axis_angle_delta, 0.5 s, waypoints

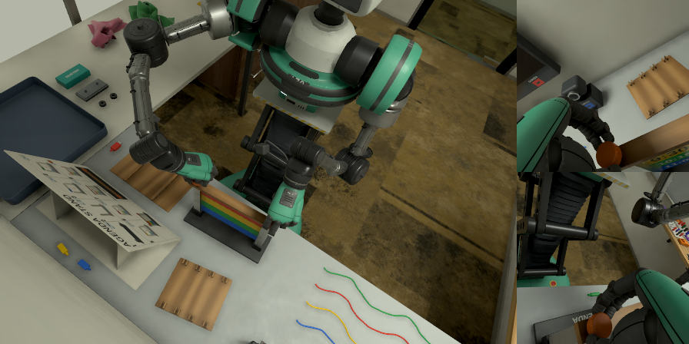R 428 -111 229, 0 -1 -100, -74 68 -1, 22, tips 15 28 124, 24 64 125, 6 66 125, -10 42 56, -22 42 51. L 426 124 229, 0 1 -100, -99 -17 0, 22, tips 16 -25 124, 24 -63 125, 6 -62 125, -10 -43 56, -22 -42 51. Base. Camera 786 142 990, -52 -13 -84, -48 87 16

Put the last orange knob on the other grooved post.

right position: -0.1 0.1 0.0; rotation: 0.01 -0.01 -1.00 62.0; gripper: 0.7; thumb: 0.2 1.7 -0.5; index: -0.2 -0.9 -0.3; middle: 0.0 -0.8 -0.3; ring: -0.1 0.1 0.0; little: 0.1 -0.1 0.0
left position: -0.1 -0.1 0.0; rotation: -0.01 0.00 -1.00 61.4; gripper: 0.7; thumb: 0.1 -1.8 -0.5; index: -0.2 0.8 -0.2; middle: 0.0 0.9 -0.4; ring: 0.0 0.0 0.0; little: 0.0 0.0 0.0
base: 0.0 0.0 0.0
